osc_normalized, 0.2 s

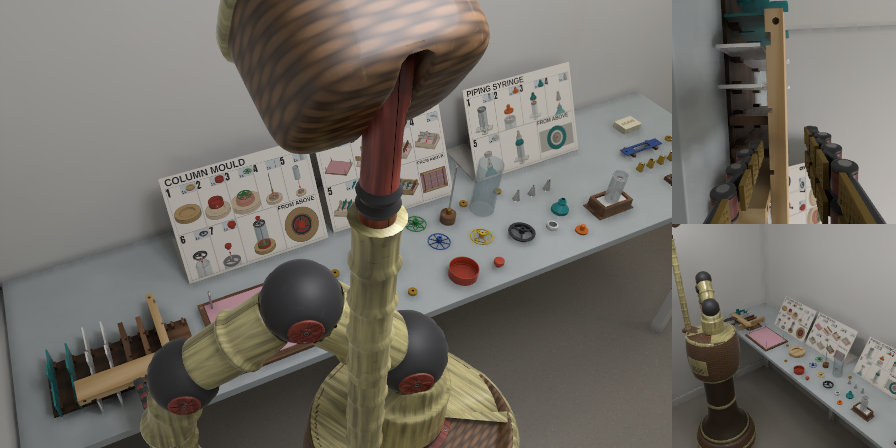R 553 207 81, 94 -34 -6, 6 0 100, 42. Base. Camera -242 515 1317, 46 -55 -69, -77 -64 0

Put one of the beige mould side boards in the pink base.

[0.006, -0.007, -0.023, -0.008, -0.055, -0.075, 0.36, 0.000, 0.000, 0.000]
